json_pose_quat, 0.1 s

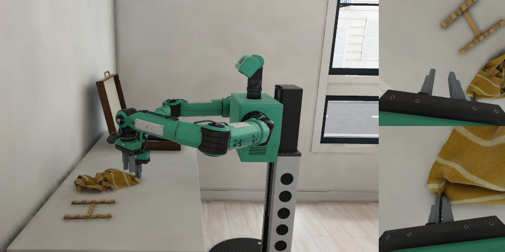R 625 114 23, -1 1 -100, 97 -26 -1, 3. L 623 391 174, 1 -1 -100, 71 -70 1, 28. Base. Camera 405 1667 686, -2 -97 -25, -100 1 2
{"right": {"position": [0.625, 0.114, 0.023], "rotation": [0.006, -0.792, -0.610, 0.000], "gripper": 0.003}, "left": {"position": [0.623, 0.391, 0.174], "rotation": [0.005, 0.922, 0.387, 0.001], "gripper": 0.028}, "base": [0.000, 0.000, 0.000]}

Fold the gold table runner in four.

{"right": {"position": [0.599, 0.118, 0.027], "rotation": [0.006, -0.813, -0.582, 0.001], "gripper": 0.000}}
